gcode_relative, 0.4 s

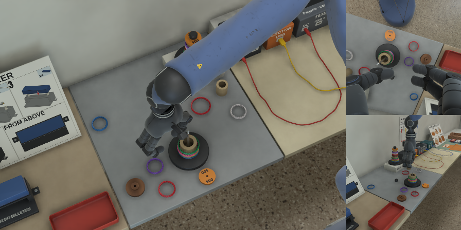R 632 125 184, 0 1 -100, 0 100 1, 39, tips 0 -32 159, 15 29 160, -15 29 160. Base. Camera 46 493 1584, 40 -27 -88, -61 -79 -3

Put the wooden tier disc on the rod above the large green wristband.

G91 G1 X1.1 Y39.9 Z-18.4 A-0.2 B0.1 C0.0 S37.8
M100 (thumb) 0.0 -1.1 -2.9
M100 (index) 0.0 -0.5 0.2
M100 (middle) 0.0 -0.5 0.2
